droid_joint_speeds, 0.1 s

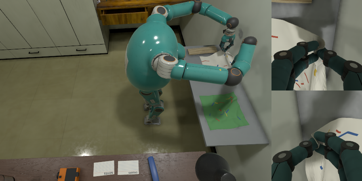R joints 91 39 -71 79 -100 85 58, 568 -86 970, 19 -1 -98, -98 0 -19, 0, tips 0 -4 145, 12 4 147, -12 2 146. L joints 84 45 -66 85 -104 84 58, 563 128 950, 22 -2 -98, 98 1 22, 0, tips 0 9 146, 12 -5 147, -12 -4 147. Torso joints 483. Base. Camera -124 -782 1840, -3 53 -85, 100 -2 -5

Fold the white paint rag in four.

[-0.04, -0.04, -0.02, -0.06, -0.03, -0.05, -0.03, 1.00, 0.000, 0.000, 0.000, 0.000, 0.000, 0.000, 0.000, 0.000, 0.000, -0.02, -0.04, -0.02, -0.07, -0.02, -0.04, -0.03, 1.00, 0.000, 0.000, 0.000, 0.000, 0.000, 0.000, 0.000, 0.000, 0.000, 0.000, 0.000, 0.000, 0.00]
